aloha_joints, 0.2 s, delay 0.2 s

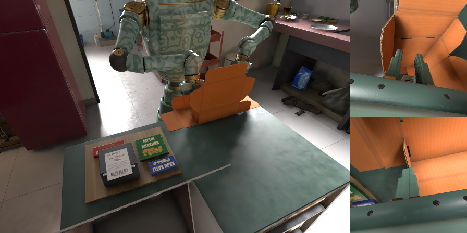R joints 71 32 -85 108 82 -103 110, 474 -109 898, 31 -1 -95, 1 100 0, 0. L joints 55 67 -78 132 71 -53 -14, 378 164 910, 29 -51 -81, 94 0 34, 25. Torso joints 348. Base. Camera 1114 -472 1412, -73 30 -61, 39 92 -2
[0.968, 1.164, -1.360, 2.296, 1.236, -0.925, -0.250, 0.22, 1.247, 0.551, -1.481, 1.891, 1.429, -1.792, 1.911, 0.00, 0.348, 0.000, 0.000, 0.000]

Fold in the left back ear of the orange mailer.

[1.124, 1.103, -1.329, 1.786, 2.122, -1.081, -0.887, 0.22, 1.238, 0.549, -1.483, 1.878, 1.415, -1.782, 1.901, 0.00, 0.348, 0.000, 0.000, 0.000]
